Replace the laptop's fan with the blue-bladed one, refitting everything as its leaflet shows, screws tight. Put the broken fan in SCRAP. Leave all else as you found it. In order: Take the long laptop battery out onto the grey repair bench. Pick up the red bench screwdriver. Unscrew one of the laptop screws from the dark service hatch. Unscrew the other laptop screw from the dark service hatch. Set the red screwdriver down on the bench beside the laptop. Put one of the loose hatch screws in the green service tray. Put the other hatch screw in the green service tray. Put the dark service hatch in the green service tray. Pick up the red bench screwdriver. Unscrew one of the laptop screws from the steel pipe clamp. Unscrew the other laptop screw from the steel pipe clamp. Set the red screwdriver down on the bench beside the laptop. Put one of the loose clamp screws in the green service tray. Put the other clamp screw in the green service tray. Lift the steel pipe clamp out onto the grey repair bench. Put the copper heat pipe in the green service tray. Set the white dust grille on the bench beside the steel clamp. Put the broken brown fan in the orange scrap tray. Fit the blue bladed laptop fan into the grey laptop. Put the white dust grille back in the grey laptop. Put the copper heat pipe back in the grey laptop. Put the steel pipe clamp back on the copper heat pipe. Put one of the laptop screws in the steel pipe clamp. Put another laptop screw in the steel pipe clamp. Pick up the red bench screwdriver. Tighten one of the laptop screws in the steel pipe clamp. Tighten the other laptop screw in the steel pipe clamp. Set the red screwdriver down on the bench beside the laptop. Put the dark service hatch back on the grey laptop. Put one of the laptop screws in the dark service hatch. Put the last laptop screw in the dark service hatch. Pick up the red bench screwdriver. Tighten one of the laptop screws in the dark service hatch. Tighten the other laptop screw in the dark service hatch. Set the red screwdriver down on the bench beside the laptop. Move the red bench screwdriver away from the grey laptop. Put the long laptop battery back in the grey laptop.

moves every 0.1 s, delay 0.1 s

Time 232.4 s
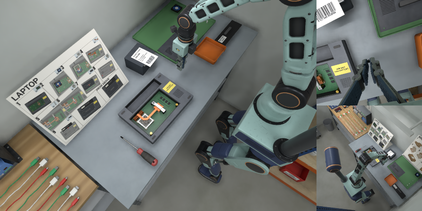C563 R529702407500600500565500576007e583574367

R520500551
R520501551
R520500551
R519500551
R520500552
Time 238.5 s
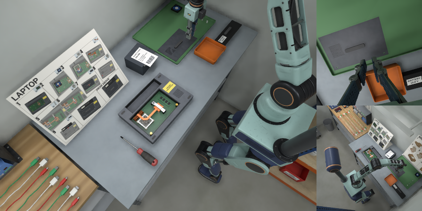C563 R542702455500600501565499576018e583586391

R475500453
R475500452
R475500452
R476500453
R475500452
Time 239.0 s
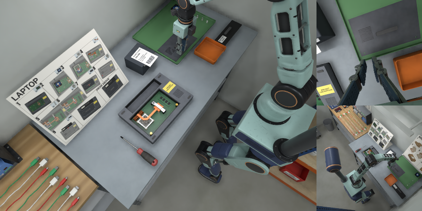C563 R529702429500600501565500576018e579580378

R475500451
R475500451
R475500452
R475500452
R475500452
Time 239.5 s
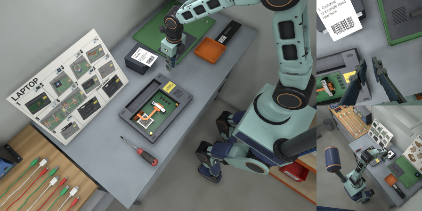C563 R515702402500600500565500576018e574578367

R475500452
R475500452
R475500451
R476502453500500500500
R477506456
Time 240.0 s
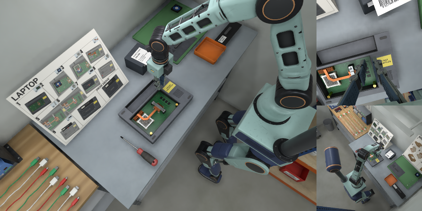C563 R501702376500600500565500576018e568579357

R483511469
R492516485
R498513496
R500506500
hold
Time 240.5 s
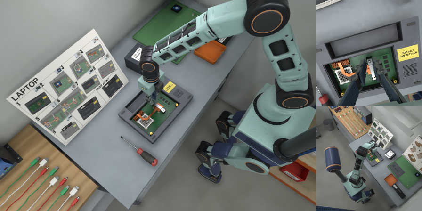C563 R494708362500600500565499576018e561583352

hold
R500501500
R500507500
R500512500
R500509501
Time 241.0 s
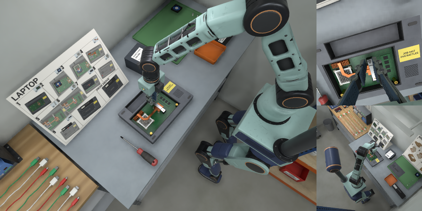C563 R494709362500600500565500576018e561583353

hold
hold
R500500500500500500482
hold
hold
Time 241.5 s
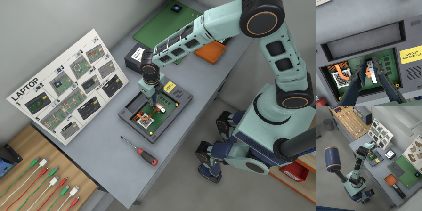C563 R494712362500600500565500576017e560584353

hold
hold
hold
hold
R500498500
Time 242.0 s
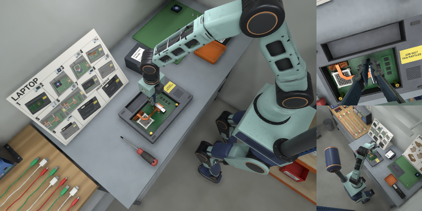C563 R494711362500600500565500576007e560584353

R500496500
R500496500
hold
hold
hold
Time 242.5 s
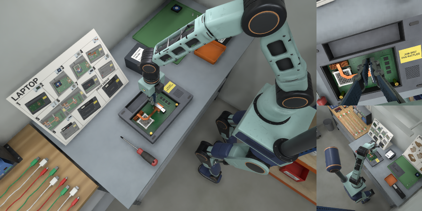C563 R494710362500600500565500576007e560584353

R500490501
R502480504
R511480518
R520486534
R524493543
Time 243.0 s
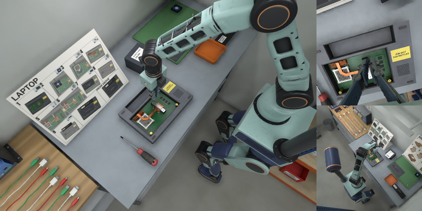C563 R497703368500600500565500576007e565580353

R526497545
R526500546
R526500546
R526500546
R526500547
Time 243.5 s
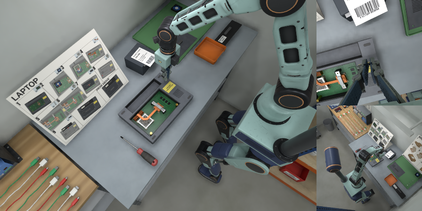C563 R511702392500600500565500576007e573577362

R526500547500500500500
R526500546
R526500546
R526500546
R526500546
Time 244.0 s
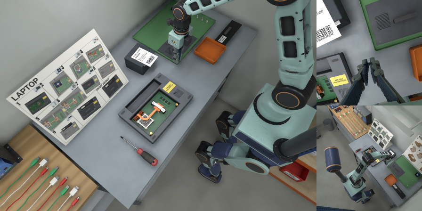C563 R526702418500600500565501576007e578578372

R526500547
R526500546
R526500546
R525500546
R526501546
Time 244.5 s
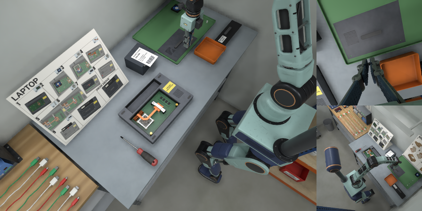C563 R540702443500600500565500576007e582581384

R527500547
R526500547
R526500547
R526501546
R526500546
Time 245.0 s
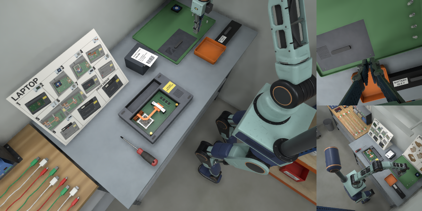C563 R554702469500600499565500576007e587589397

R526500547
R526501547
R526503546
R524507542
R520512536
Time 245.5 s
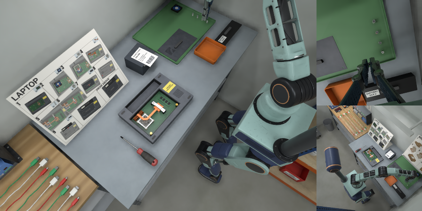C563 R569703494500600499565500576007e592603413

R512517522
R503518507
R499510500
hold
R500500500
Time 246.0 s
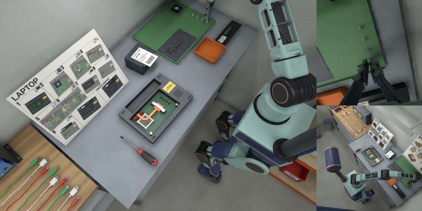C563 R573710501500600500565500576007e594614420

hold
hold
R501501501
R502501501
R502502501
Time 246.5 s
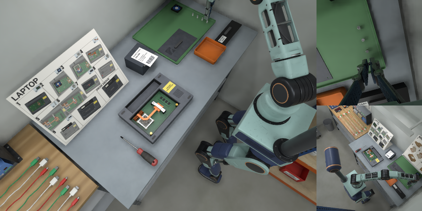C563 R573710502500600500565500576007e594615420

R502502501
R501504501
R501505500
R500505500
R500505500
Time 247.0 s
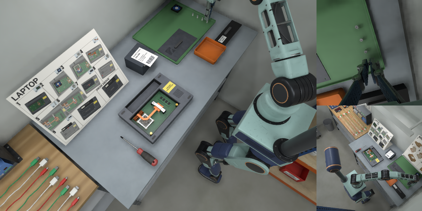C563 R574712502500600500565500576007e594615420

R500505500
R500505500
R500505500
R500505500
hold
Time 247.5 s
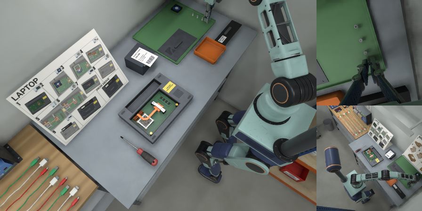C563 R574714502500600500565500576007e594616421

R500500500
hold
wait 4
R500500500500500500514
R500500500500500500510
hold
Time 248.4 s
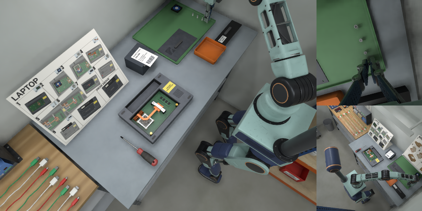C563 R574714502500600500565500576008e594617421

hold
R500496500
R500486500
R497477495500500500510
R491473482
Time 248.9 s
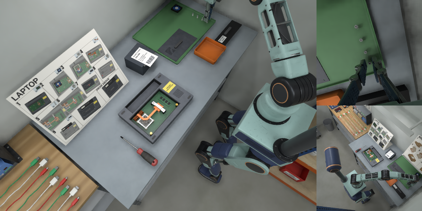C563 R574712502500600500565500576018e594615420

R484476468
R479485458
R476494453
R475499450
R475499450
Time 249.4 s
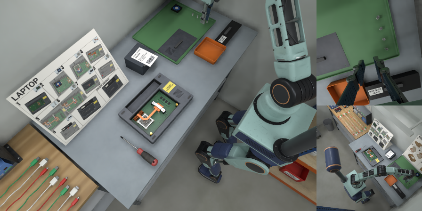C563 R565702485500600501565499576028e591597407

R476499451
R476500452
R476500451
R476500452
R476500451
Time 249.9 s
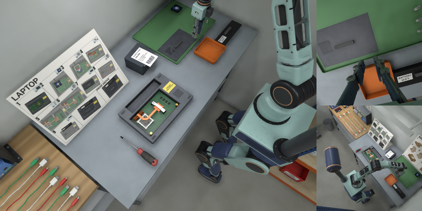C563 R552702458500600501565499576028e587585392

R475500451
R476499452
R476500451
R476500451
R475500451
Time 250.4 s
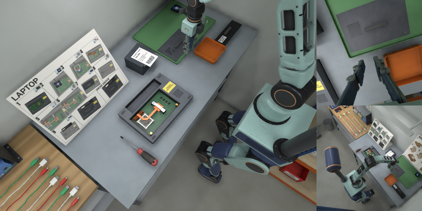C563 R538702431500600501565499576028e583578378

R475500452
R476500452
R476500452
R475500451
R476500451
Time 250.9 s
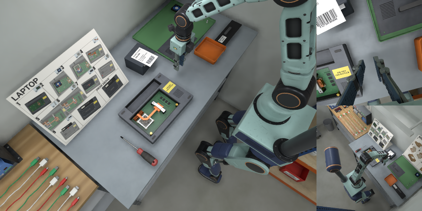C563 R524702404500600500565500576028e580575367

R476500452
R475500452
R475500451
R476500451
R476502452
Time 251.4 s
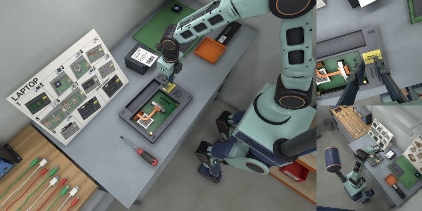C563 R511702378500600500565500576028e575575357

R477505455
R482509463
R490514479
R496515493
R499508499
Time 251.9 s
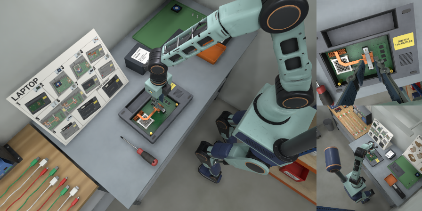C563 R501706357501600500565500576028e567579350

hold
hold
hold
R500505501
R501509501
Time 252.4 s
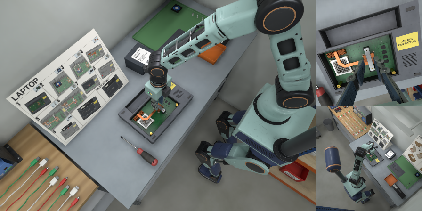C563 R500708357500600500565500576028e566579350

R501510501
R500508500
R500505500
hold
R500500500500500500473
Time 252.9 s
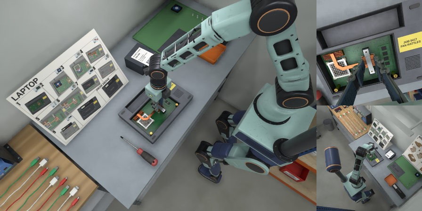C563 R501712357500600500565500576028e564581351

hold
hold
hold
hold
hold
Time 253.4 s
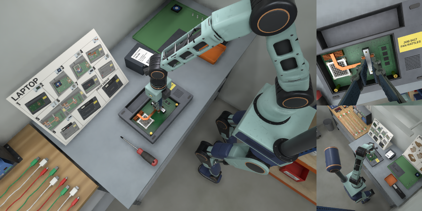C563 R501712357500600500565500576013e564581351

hold
hold
R500489500
R503478502
R518476510500499500500
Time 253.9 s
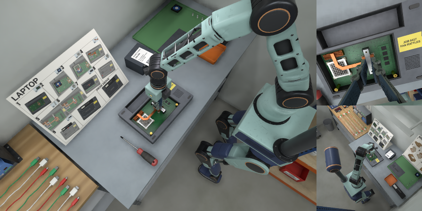C563 R501710357500600500565500576013e565580351

R535481519
R544489526500499500500
R548495528
R549499528500499499500
R549501527500498499500
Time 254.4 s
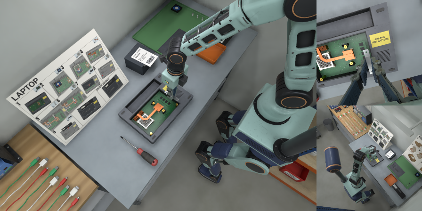C563 R519702367499600500564501577013e581571353

R549503527
R546507526500499499500
R536519521
R525531514501499499500
R512530507
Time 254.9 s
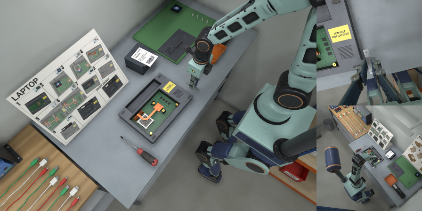C563 R543706381499600499562501578013e592568355

R504522502
R500511500
hold
hold
hold
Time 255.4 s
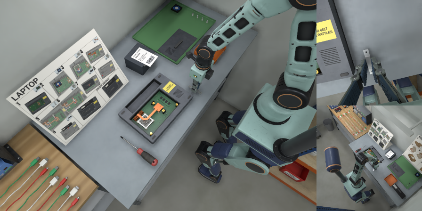C563 R546716383500600500562500579013e585571360

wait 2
R500501500
R500503500
R500505500
R500506500
R500506500
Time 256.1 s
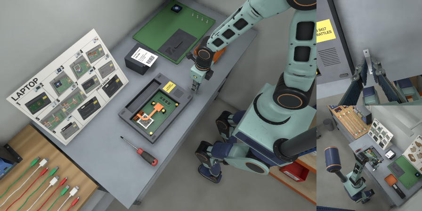C563 R546718383500600500562500579013e584571360

R500505500
R500500500
hold
hold
hold
hold
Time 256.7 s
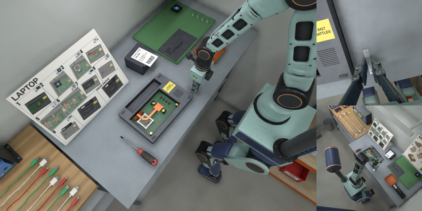C563 R546718382500600500562500579013e584571361

hold
R500500500500500500515
hold
hold
hold
R500495500
